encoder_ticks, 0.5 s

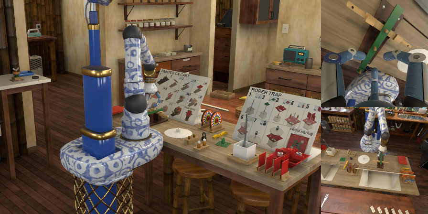R joints -64 14 -31 121 10 48 117, 356 214 107, -1 -1 -100, 0 -100 1, 44, tips 0 -31 132, 26 16 132, -25 15 132. Torso joints 492. Base. Camera -1136 -1380 751, 68 68 -28, 71 -70 1
1322,2211,1694,3420,2156,2599,3377,44,0,-31,132,26,16,132,-25,15,132,492,0,0,2048

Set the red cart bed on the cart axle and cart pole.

1322,2212,1694,3420,2156,2600,3377,136,0,-78,148,68,39,147,-67,39,148,492,0,0,2048
